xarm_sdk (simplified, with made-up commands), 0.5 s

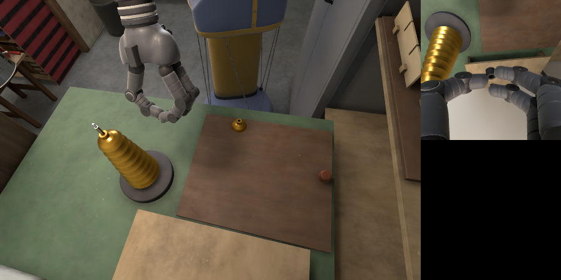R 767 -224 1235, 46 1 -89, 32 93 17, 4, tips 0 -16 159, 15 14 161, -15 7 158. Base. Camera 1039 -103 1624, -47 -7 -88, 5 99 -10
arm.set_servo_cartesian([767.2, -224.2, 1234.6, 169.2, 25.0, 156.4])
arm.set_gripper_position(21)
arm.move_thumb(0.0, -15.7, 159.0)
arm.move_index(15.2, 14.1, 160.9)
arm.move_middle(-15.2, 7.2, 158.2)
base.move(0.0, 0.0, 0.0)

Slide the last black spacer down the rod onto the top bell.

arm.set_servo_cartesian([783.5, -326.1, 1293.5, 169.0, 25.3, 169.4])
arm.set_gripper_position(0)
arm.move_thumb(0.0, -11.7, 156.7)
arm.move_index(15.2, 7.4, 157.6)
arm.move_middle(-15.2, 7.4, 157.9)
